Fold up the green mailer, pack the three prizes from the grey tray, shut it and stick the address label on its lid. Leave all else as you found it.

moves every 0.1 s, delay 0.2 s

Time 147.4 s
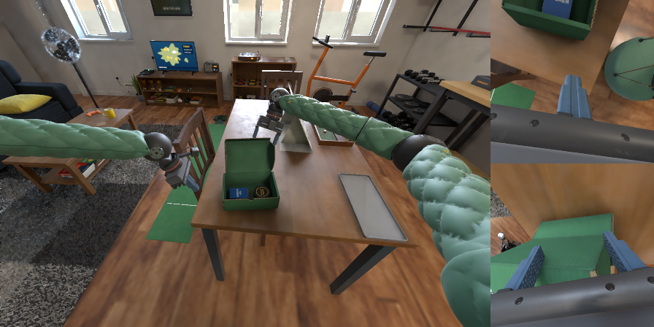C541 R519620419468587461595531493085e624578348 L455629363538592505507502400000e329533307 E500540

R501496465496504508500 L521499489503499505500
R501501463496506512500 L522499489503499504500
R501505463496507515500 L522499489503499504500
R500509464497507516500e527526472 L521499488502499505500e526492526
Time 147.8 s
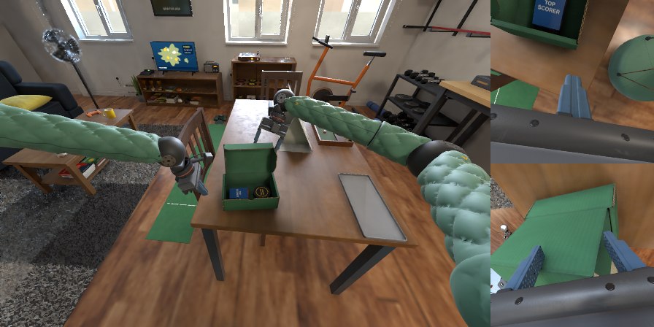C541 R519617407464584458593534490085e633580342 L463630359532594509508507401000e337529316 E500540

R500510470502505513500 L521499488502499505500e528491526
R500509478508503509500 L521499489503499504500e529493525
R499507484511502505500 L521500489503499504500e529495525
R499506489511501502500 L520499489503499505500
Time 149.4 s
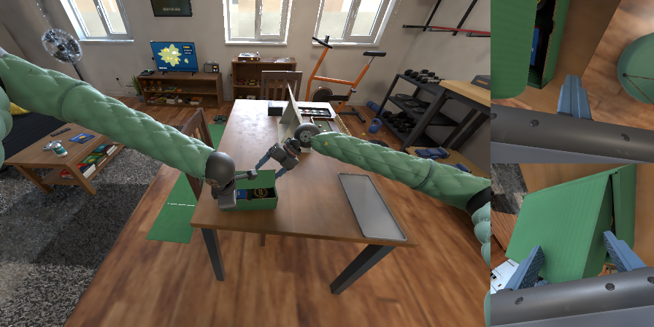C541 R519627383437578492578563502085e658592317 L489630347512597521509520403000e370521343 E500540

R498499499
hold
hold
R498499499
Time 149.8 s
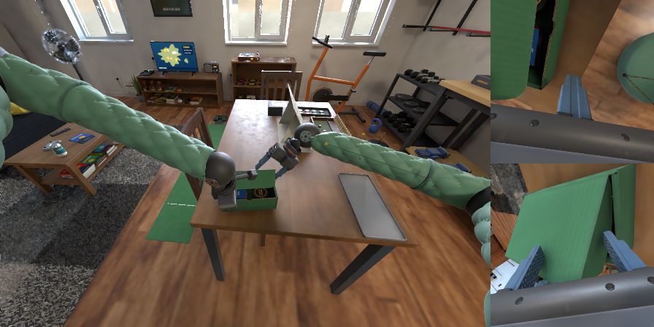C541 R519627383437577492578563502085e658592317 L489630346512597521509520403000e370521343 E500540

hold
hold
hold
R498502494503500493500 L498498510
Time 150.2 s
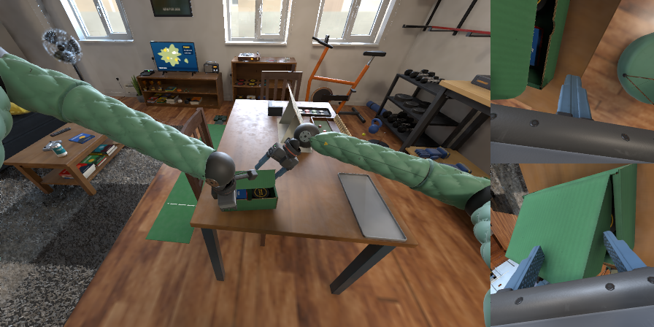C541 R519627383437578492578563502085e658592317 L489630347512597521509520403000e370521343 E500540

R498504490506499487500 L498497520e499498499
R499503489506499484500 L497496525
R502502491503500483500 L498497524
R503500494501500483500 L498505520
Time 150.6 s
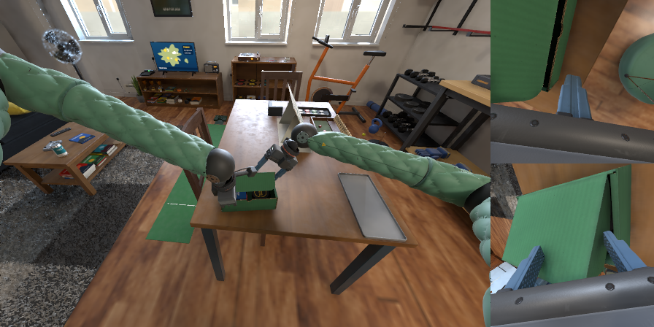C541 R518628381445583495583556505085e657590319 L489630351512597521509520403000e369520343 E500540

R502497497501500483500 L499512516
R501496498501500484500 L499513514
R501496497501500485500 L498509512
R501499495501500487500 L498507506
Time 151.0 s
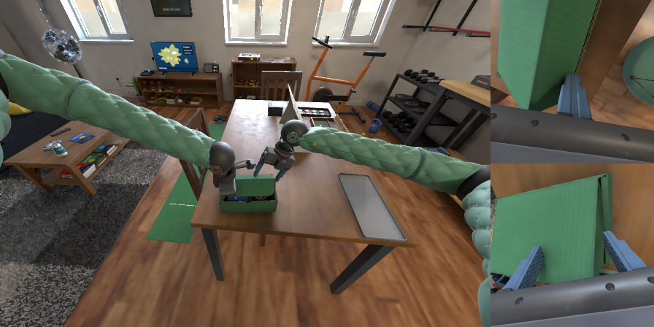C541 R520629379466594498594534506085e652584326 L488632360512597521509520402000e369522343 E500540

R500503493501499489500 L499506500e505504504
R500508492500499490500 L500506495e505504504
R500510492500500490500 L499503492
R500510493500500490500 L491496482
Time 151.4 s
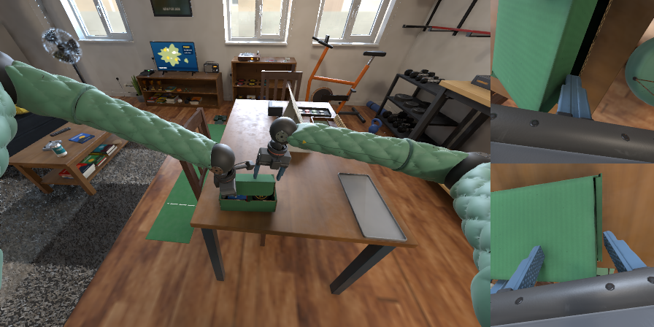C541 R521629377484599500599516506085e647580332 L488636363512597521509520402000e370524344 E500540

R500509494501500490500e486497512 L481487474
R500512494501500491500e486498511 L470484476
R499513495501500493500 L463484483
R499515496500500496500 L459485488
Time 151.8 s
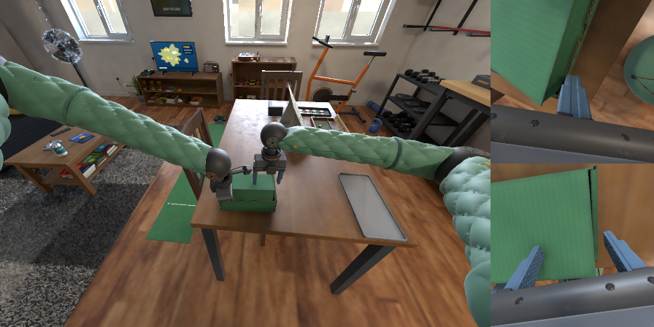C541 R521634375498600500600502506085e641579337 L484635356512597521509520403000e366523341 E500540

R500515497 L463486491e461504467
R500513498 L477491494e475507479
R500507499 L493497497e493505495
R501504498 Le501503502
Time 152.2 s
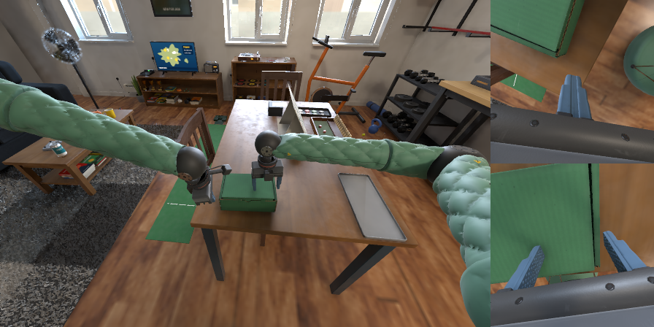C541 R521640374505600500600495506085e639580339 L468629351513597522509521403000e348522327 E500540

R501501496
hold
R501501496500499499500
hold
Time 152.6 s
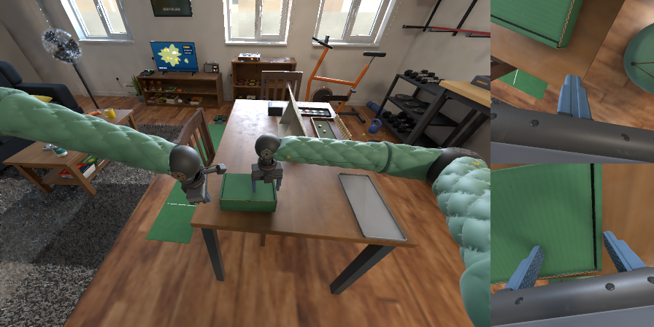C541 R521642374504600501600496506085e639581338 L466628351513597521509520403000e346523325 E500540

hold
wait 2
L501498499
L502498499
hold
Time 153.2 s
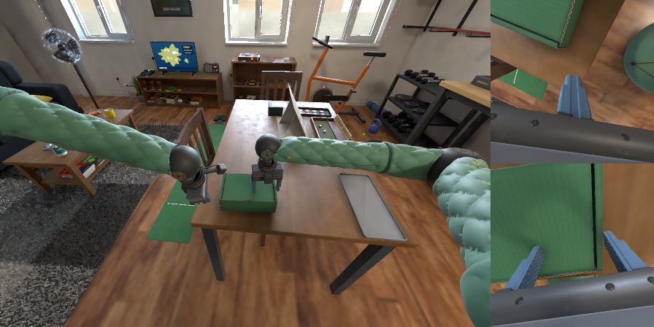C541 R521642373504600501600496506085e640581338 L467628351513597521509520403000e346523325 E500540

hold
hold
R505481498499500499500 L508491513500493505500
R511463497499502499487 L516484526500487510500
R525462497500508500500 L522480532501485512500
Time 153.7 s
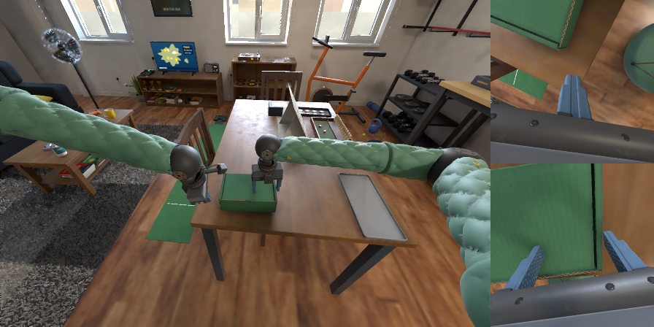C541 R521642373504600501600496506085e640581338 L467628351513597521509520403000e346523325 E500540

R538476495500514500476 L521482531501484512500e555477532
R545482494500517501500 L520481530501484512500
R547484494501517501488 L519482529501485512500
R547485493501517501500 L518485529501485512500
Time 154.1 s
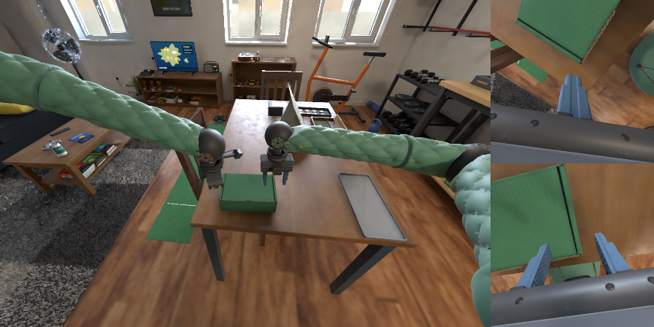C541 R530629372505600500600495495061e648575333 L474622363493597522526523406000e366513337 E500540

R547484494500518500488 L518486530502484512511e555489522
R547484494500518500500 L518488531504485512500e556490520
R548484494500518501487 L518489532506486512523e557493518
R547485494500517501500 L517492530507486512500e555498517
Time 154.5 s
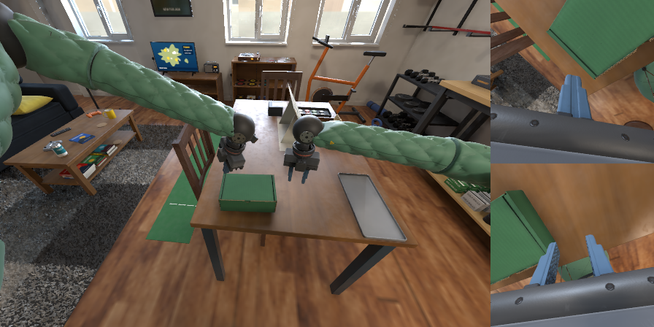C541 R550623369503600500595497470037e663571317 L482615376471594519542531415000e387505347 E500540

R548484494500518500488 L517494530507486512511e557501516
R547483494500518500500 L517495531507487512500
R546485494501517501488 L517496530507487512511
R546485494501517501500 L518496529508487512500
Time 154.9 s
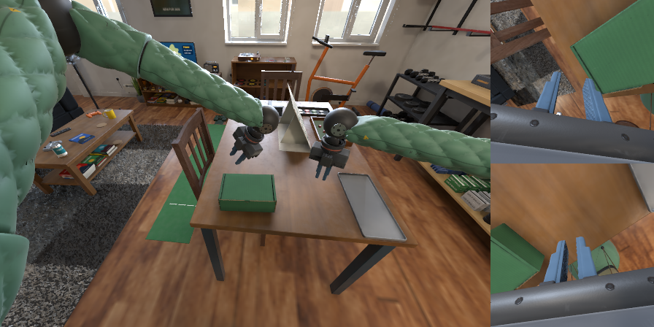C541 R571617367502600500584498445012e676566299 L489612390451585519552546428034e410502353 E500540

R543486494500516500500 L517496527507488511500
R527490496500511500500 L510497517505492507500
hold
R498497499
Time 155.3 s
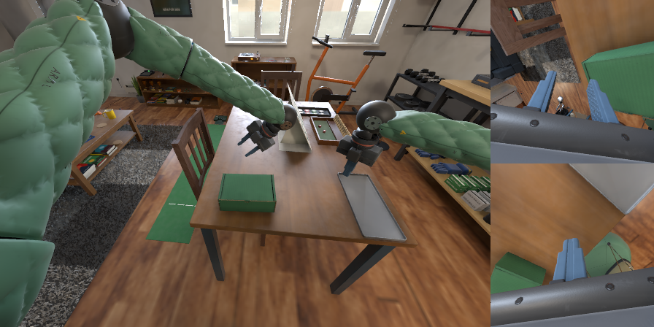C541 R588612365500600500569500428000e684562281 L496611401435574516555560442045e431505357 E500540

hold
hold
hold
hold
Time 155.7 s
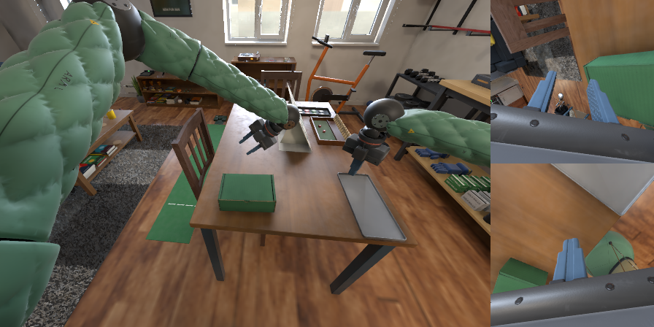C541 R593610365500600500565500424000e685562279 L498611404432571515555564447045e433505357 E500540

L498499499
R499498499
hold
hold
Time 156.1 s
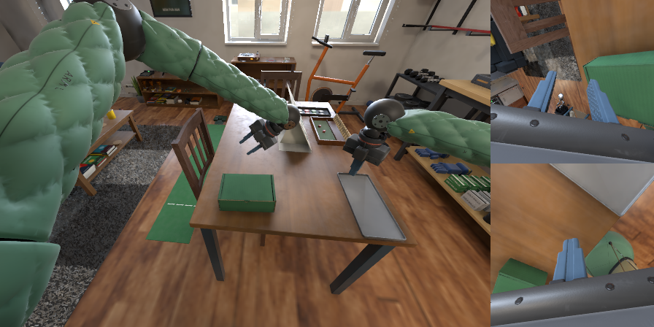C541 R593611365500600500565500424000e685562279 L498611404431571515555564446045e433505357 E500540

hold
B500499500
R499499499 B500497501
B500494502
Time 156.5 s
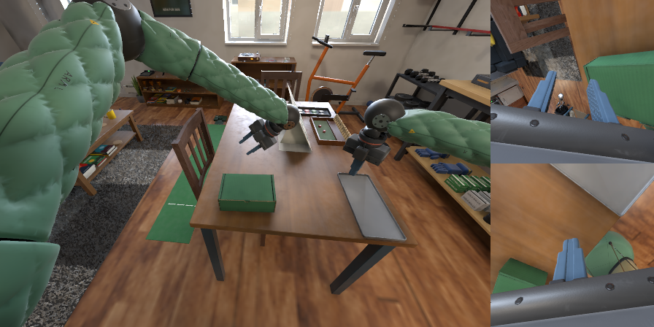C541 R593610365500600500565500424000e685562279 L498611404432571515555564446045e433505357 E500540

B499491502
B499488503
B499484504
B499481505
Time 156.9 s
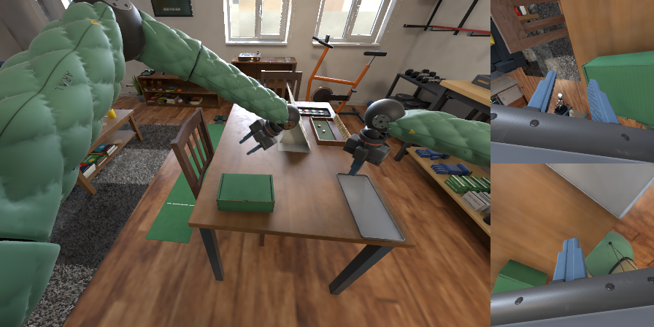C541 R593611365500600500565500424000e685562279 L498611404432571515555564446045e433505357 E500540

B499479505
B499475506
B499472507
B499470507
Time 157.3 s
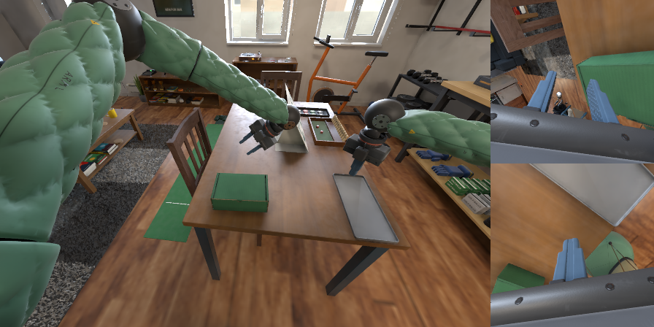C541 R593611365500600500565500424000e684562279 L498611404432571515555564446045e432505358 E500540

B499467508
B499465509
B498462509
B498459510
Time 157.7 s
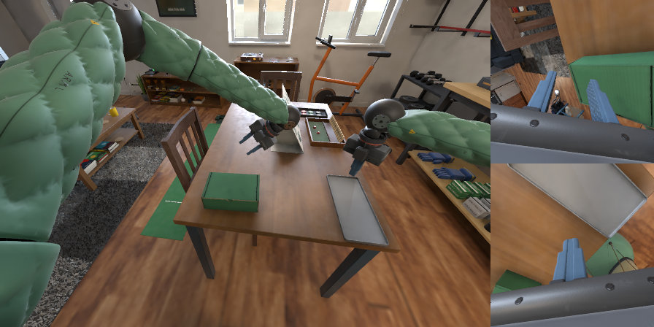C541 R593611365500600500565500424000e684562278 L498611404431571515555564446045e432505358 E500540

B498458511
B498456511
B498454511
B498452512
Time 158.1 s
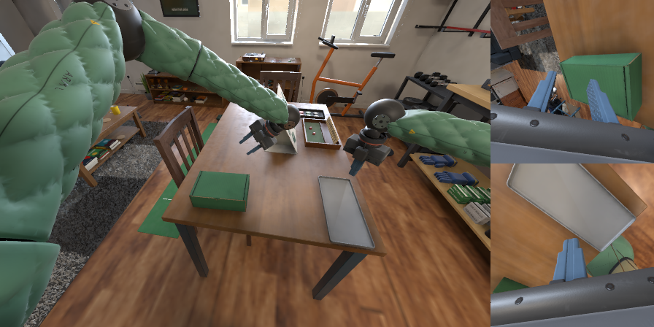C541 R593611365500600500565500424000e683562278 L498611404432571515555564446045e432505358 E500540

B498452512
B498450512
B498448513
B498447513
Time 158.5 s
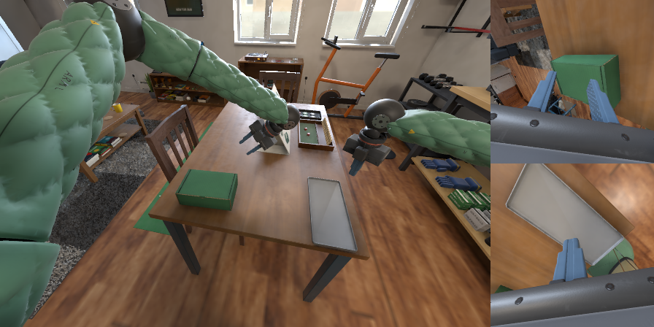C541 R593611365500600500565500424000e683562278 L498611404432571515555564446045e431505358 E500540

B498447513
B498447513
B498446514
B498445514
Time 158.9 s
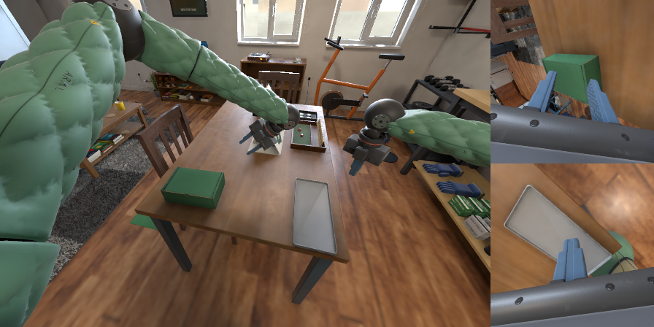C541 R593611365500600500565500424000e685562279 L498611404431571515555564446045e433505358 E500540

B498446513
B498446513
B498447513
B498447513
